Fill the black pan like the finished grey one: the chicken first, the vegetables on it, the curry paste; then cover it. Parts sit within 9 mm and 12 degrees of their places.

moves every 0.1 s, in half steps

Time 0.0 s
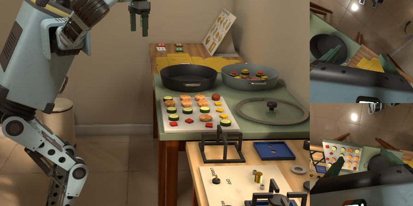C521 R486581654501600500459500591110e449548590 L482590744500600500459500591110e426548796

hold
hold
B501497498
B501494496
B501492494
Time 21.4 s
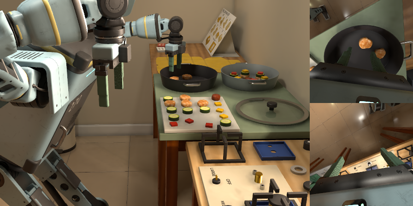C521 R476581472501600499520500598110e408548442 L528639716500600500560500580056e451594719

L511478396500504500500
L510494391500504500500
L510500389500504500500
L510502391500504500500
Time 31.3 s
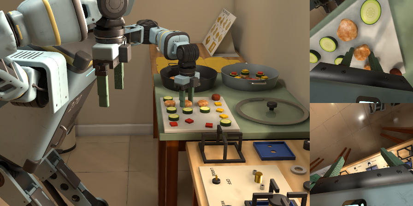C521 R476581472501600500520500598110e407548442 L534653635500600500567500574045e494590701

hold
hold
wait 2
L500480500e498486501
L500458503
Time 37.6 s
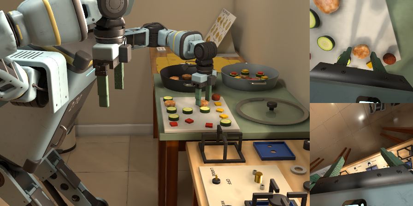C521 R476581472501600500520500598110e407548442 L551652635500600500567500574057e501592694

L500514500500500500497
L500504500
L500500500500500500497
hold
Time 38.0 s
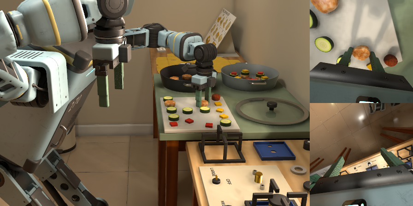C521 R476581472501600500520500598110e407548442 L551653635500600500567500574051e501593694

L500500500500500500497
hold
L500500500500500500497
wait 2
L500482500500500500496
L501460502500500500509e498480501
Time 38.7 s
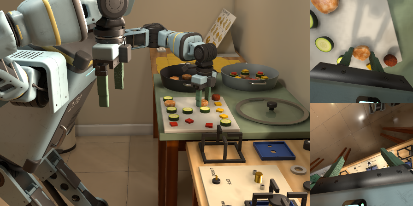C521 R476581472501600500520500598110e407548442 L551651635500600500567500574048e501592694

L501438509e493474508
L502428523e488470511
L506438552
L510456579
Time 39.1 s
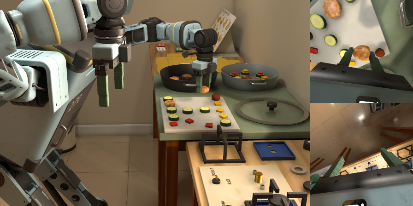C521 R476581472501600499520500598110e407548442 L552637641500600500567500574049e498587696

L512482598498500501500
L514494601
L513500602
L514500601
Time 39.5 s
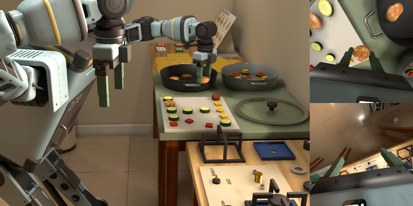C521 R476581472501600500520500598110e407548442 L555635662499600499567501574049e490588704

L514500601
L513502602
L513502602
L513502599e487496509
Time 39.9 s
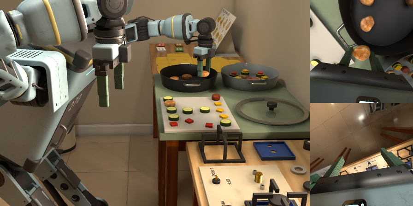C521 R476581472501600500520500598110e407548442 L558635685500600499567501574049e485589707

L513504592e489494505
L511508583
L508516561
L505520538
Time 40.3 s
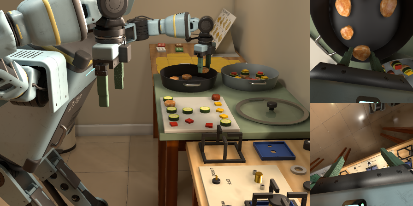C521 R476581472501600500520500598110e407548442 L560637702500600499567501574049e484588708

L503514518
hold
hold
hold
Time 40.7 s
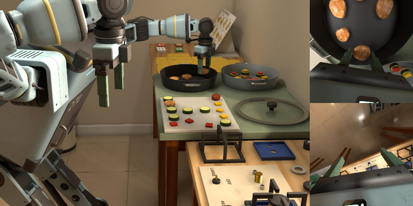C521 R476581472501600500520500598110e407548442 L561639704500600500567500574049e484589708

L499518498
L499538498
L499554498
L500560500500500497500
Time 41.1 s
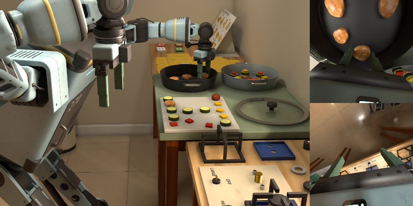C521 R476581472501600500520500598110e407548442 L561646704500600500567501574049e483591708

L500552500
L500536500
L500518500
L500508500500500500510
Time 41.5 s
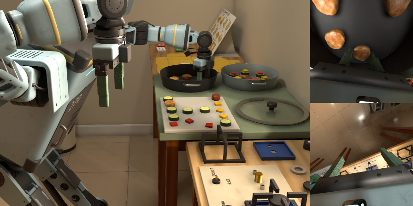C521 R476581472501600500520500598110e407548442 L561655704501600500567500574049e483593708

hold
hold
hold
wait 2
L500480500
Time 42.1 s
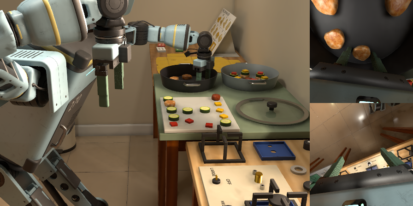C521 R476581472501600500520500598110e407548442 L561655704501600500567500574059e483593708

L499458498
L494434492
L486422478
L471432454
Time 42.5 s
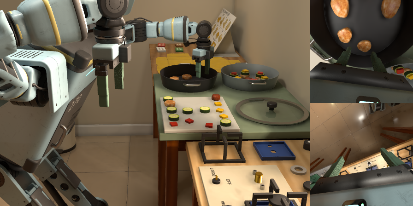C521 R476581472501600500520500598110e407548442 L559640701501600500567499574059e482590709

L457454430500500503500
L449476416
L447492410e478494511
L446500408
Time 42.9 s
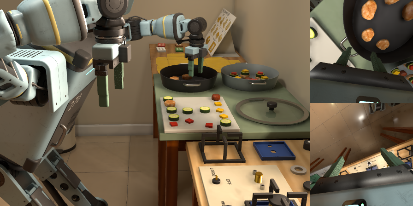C521 R476581472501600499520500598110e407548442 L547635683501600500567500574059e476589712

L445502407
L443504408
L443502408
L443504408
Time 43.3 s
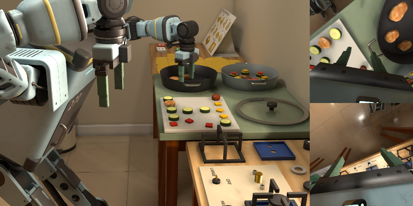C521 R476581472501600500520500598110e407547441 L535636663500600500567500574059e475589712

L445506407
L446512408e529494486
L446518408501500502500e535492484
L449524416
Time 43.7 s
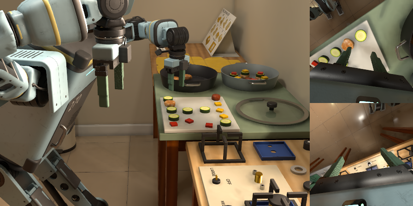C521 R476582472501600500520500598110e407548442 L523639643500600501567499574059e481588709

L457532427
L472538451
L485538476
L494522492
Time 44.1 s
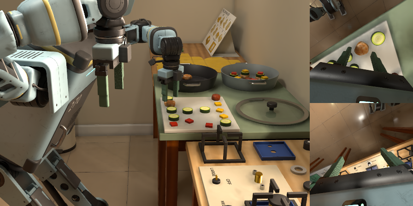C521 R476581472501600499520500598110e407548442 L517646634499600501567500574059e487590705

hold
L500500500
hold
L500504500
L501514502
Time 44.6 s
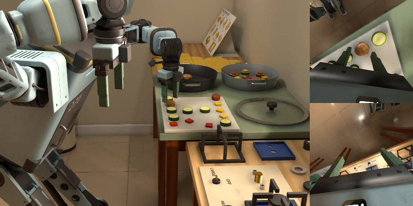C521 R476581472501600500520500598110e407548442 L517647634500600500567500574059e487590705

L502526503499500498497
L502530503
L501526502500502500497
L500514500
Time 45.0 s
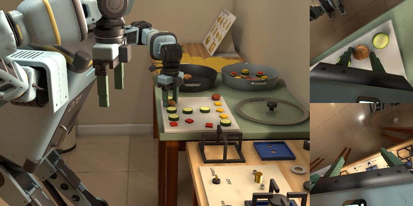C521 R476581472501600500520500598110e407548442 L518653635500600500568500574053e487592706

L500504500500500500497
L500500500
L500500500500500500497
hold
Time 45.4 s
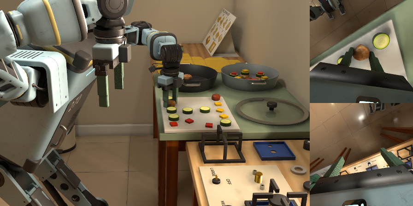C521 R476581472501600500520500598110e407548442 L518653635500600500567500574047e487592706

L500500500500500500497
hold
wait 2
L500480500
L501456502
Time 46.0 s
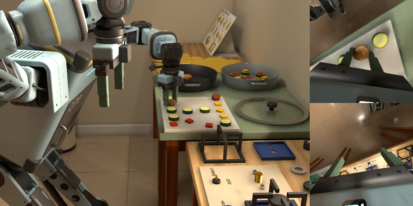C521 R476581472501600500520500598110e407548442 L518650635500600500567500574045e487592706

L505434511
L512424526
L526438556
L538464579
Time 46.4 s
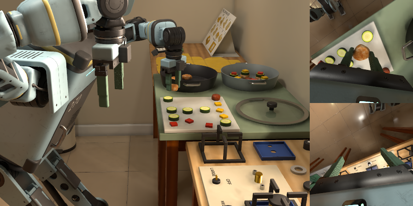C521 R476581472501600500520500598110e407548442 L521637641500600500567500574045e483589708

L544484594
L545496596
L546502597500500500500
L546502597
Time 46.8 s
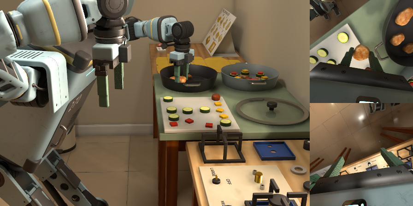C521 R476581472501600500520500598110e407548442 L532635664500600499567501574045e474590713

L545500599
L543500597
L545500596
L548500596
